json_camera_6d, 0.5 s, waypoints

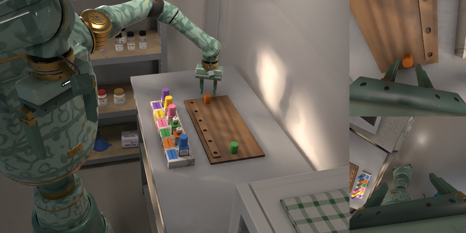R -188 27 608, 0 81 59, -54 49 -68, 110. L 146 -110 1533, 0 81 58, -97 -14 19, 44. Base. Camera 879, 0 -81 -59
{"right": {"position": [-0.188, 0.027, 0.608], "rotation": [0.843, 0.317, -0.435, -0.538, 0.495, -0.682], "gripper": 0.110}, "left": {"position": [0.146, -0.110, 1.533], "rotation": [-0.231, 0.567, -0.790, -0.973, -0.136, 0.187], "gripper": 0.044}, "base": [0.000, 0.000, 0.000]}

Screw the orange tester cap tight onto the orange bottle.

{"right": {"position": [-0.188, 0.027, 0.608], "rotation": [0.843, 0.318, -0.434, -0.538, 0.495, -0.682], "gripper": 0.110}, "left": {"position": [0.146, -0.084, 1.551], "rotation": [-0.236, 0.569, -0.788, -0.972, -0.138, 0.192], "gripper": 0.044}, "base": [0.000, 0.000, 0.000]}
